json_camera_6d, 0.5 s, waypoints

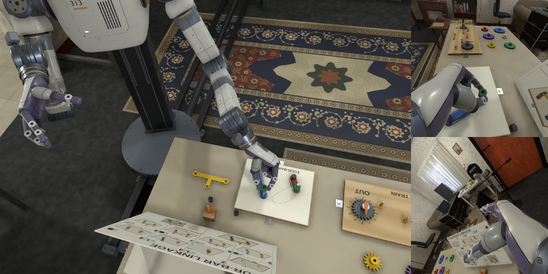R -335 -41 705, 87 46 -17, -49 78 -40, 96, tips 15 -12 123, 21 106 124, 4 106 125, -13 107 122, -28 104 102. L 182 151 943, -1 97 26, -99 -5 16, 6, tips 16 -31 124, 16 -59 125, 7 -46 63, -10 -43 56, -22 -42 50. Base. Camera 949, -10 -57 -82
{"right": {"position": [-0.335, -0.041, 0.705], "rotation": [0.051, -0.430, -0.902, -0.486, 0.778, -0.398], "gripper": 0.096, "thumb": [0.015, -0.012, 0.123], "index": [0.021, 0.106, 0.124], "middle": [0.004, 0.106, 0.125], "ring": [-0.013, 0.107, 0.122], "little": [-0.028, 0.104, 0.102]}, "left": {"position": [0.182, 0.151, 0.943], "rotation": [-0.166, 0.250, -0.954, -0.986, -0.052, 0.158], "gripper": 0.006, "thumb": [0.016, -0.031, 0.124], "index": [0.016, -0.059, 0.125], "middle": [0.007, -0.046, 0.063], "ring": [-0.010, -0.043, 0.056], "little": [-0.022, -0.042, 0.050]}, "base": [0.000, 0.000, 0.000]}

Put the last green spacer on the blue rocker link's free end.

{"right": {"position": [-0.335, -0.041, 0.704], "rotation": [0.051, -0.430, -0.902, -0.486, 0.778, -0.398], "gripper": 0.096, "thumb": [0.015, -0.012, 0.123], "index": [0.021, 0.106, 0.124], "middle": [0.004, 0.106, 0.125], "ring": [-0.013, 0.107, 0.122], "little": [-0.028, 0.104, 0.102]}, "left": {"position": [0.183, 0.157, 0.952], "rotation": [-0.166, 0.250, -0.954, -0.986, -0.053, 0.158], "gripper": 0.000, "thumb": [0.017, -0.051, 0.117], "index": [0.019, -0.041, 0.118], "middle": [0.006, -0.045, 0.063], "ring": [-0.010, -0.043, 0.056], "little": [-0.021, -0.041, 0.051]}, "base": [0.000, 0.000, 0.000]}
